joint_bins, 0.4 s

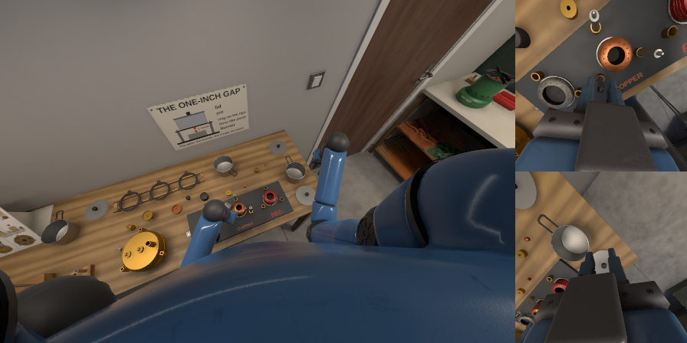R joints 25 5 115 0 -110 0, 444 -385 164, 16 -8 -98, -43 -90 0, 27. L joints -32 -17 122 0 -94 -3, 322 63 85, 16 -11 -98, -58 -82 -1, 27. Torso joints 830. Base. Camera 95 -14 859, 48 -11 -87, -22 -98 0

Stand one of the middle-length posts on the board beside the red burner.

128 128 128 128 128 128 74 135 129 148 130 106 122 73 128 128 128 128
